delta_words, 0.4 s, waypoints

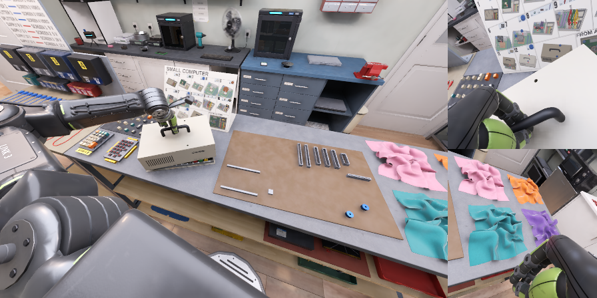R 568 352 -11, 0 100 0, 89 0 46, 0, tips 14 43 123, 24 50 125, 6 51 126, -10 41 60, -21 40 55. L -210 431 490, 7 100 -3, 36 -5 -93, 0, tips 17 -48 122, 22 -54 126, 6 -47 123, -10 -43 56, -22 -42 51. Base. Head 28 48. Camera 572, 0 74 67, 100 0 0

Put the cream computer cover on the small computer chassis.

R right 0 cw 1t502503499i500500500m500498499r500500500l500500499 L down 6 tipaway 0t502478489i497521490m499506497r500501500l501501501 B500500500
